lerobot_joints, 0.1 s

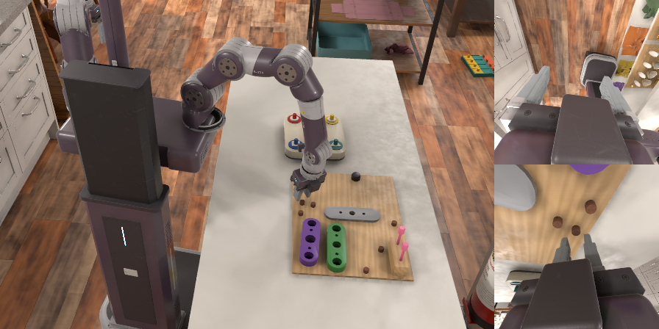R joints 100 40 31 96 23 26 19, 45 -507 45, 21 16 -97, -63 78 -1, 27. L joints 24 18 17 90 0 55 -24, 435 353 288, 0 0 -100, 0 -100 0, 94. Torso joints 732. Base. Camera -1220 -594 1219, 75 16 -64, 22 -98 1
{"right_j1.pos": 100.0, "right_j2.pos": 39.6, "right_j3.pos": 31.3, "right_j4.pos": 95.9, "right_j5.pos": 23.4, "right_j6.pos": 26.3, "right_j7.pos": 18.8, "right_grip.pos": 29, "left_j1.pos": 23.8, "left_j2.pos": 17.5, "left_j3.pos": 17.5, "left_j4.pos": 89.6, "left_j5.pos": 0.0, "left_j6.pos": 55.4, "left_j7.pos": -23.9, "left_grip.pos": 100, "t1.pos": 732.0, "forward.pos": 0.0, "left.pos": 0.0, "turn_left.pos": 0.0}

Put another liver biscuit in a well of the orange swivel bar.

{"right_j1.pos": 100.2, "right_j2.pos": 42.0, "right_j3.pos": 32.1, "right_j4.pos": 94.0, "right_j5.pos": 24.1, "right_j6.pos": 24.9, "right_j7.pos": 17.6, "right_grip.pos": 29, "left_j1.pos": 23.8, "left_j2.pos": 17.6, "left_j3.pos": 17.5, "left_j4.pos": 89.6, "left_j5.pos": 0.0, "left_j6.pos": 55.4, "left_j7.pos": -23.8, "left_grip.pos": 100, "t1.pos": 732.1, "forward.pos": -0.1, "left.pos": 0.1, "turn_left.pos": 0.0}
